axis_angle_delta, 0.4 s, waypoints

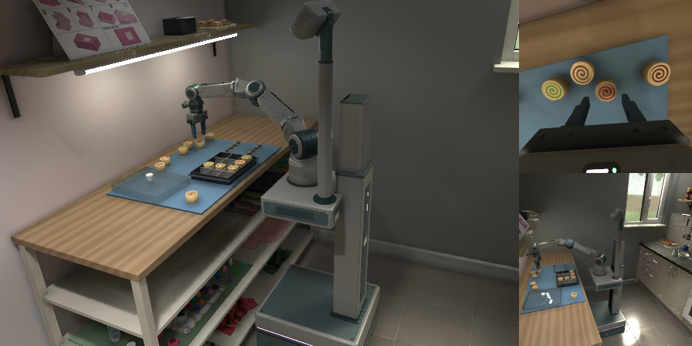R 715 -164 86, 0 0 -100, -13 -99 0, 59. Base. Camera -559 1552 781, 44 -80 -40, -89 -46 -6

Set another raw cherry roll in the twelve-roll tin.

position: 0.3 -0.1 -2.7; rotation: -0.34 -0.94 -0.08 0.4
base: 0.0 0.0 0.0
